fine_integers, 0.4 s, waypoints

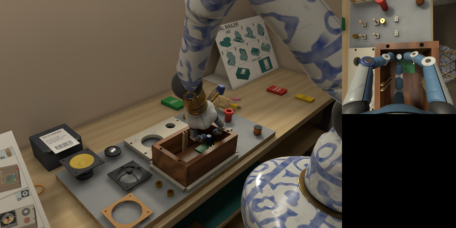R 453 -64 94, 15 -55 -82, -81 41 -42, 25, tips 0 -21 147, 18 10 147, -18 10 146. Base. Camera -30 545 584, 64 -60 -49, -68 -73 0
45335,-6365,9437,13773,-25212,8678,2520,0,-2062,14668,1825,1021,14662,-1755,1013,14629,0,0,0

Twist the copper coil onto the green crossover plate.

45153,-6682,14209,12648,-26214,8599,2562,0,-2162,14668,1831,1039,14665,-1861,1118,14631,-4,10,2
